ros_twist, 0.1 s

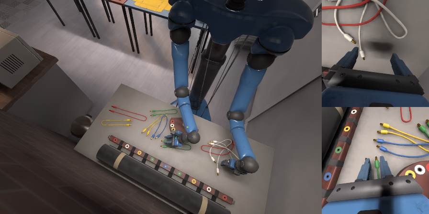R 553 -70 59, 22 -67 -70, -95 -32 1, 27. L 541 367 78, 0 0 -100, 0 100 0, 94. Base. Camera 772 5 1080, -38 -20 -90, -43 90 -1

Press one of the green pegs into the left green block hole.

right_twist: {linear: {x: 0.001, y: -0.004, z: -0.009}, angular: {x: 0.00, y: 0.00, z: 0.00}}
right_gripper: {position: 0.027}
left_twist: {linear: {x: 0.000, y: 0.000, z: 0.000}, angular: {x: 0.00, y: 0.00, z: 0.00}}
left_gripper: {position: 0.094}
cmd_vel: {linear: {x: 0.000, y: 0.000}, angular: {z: 0.00}}
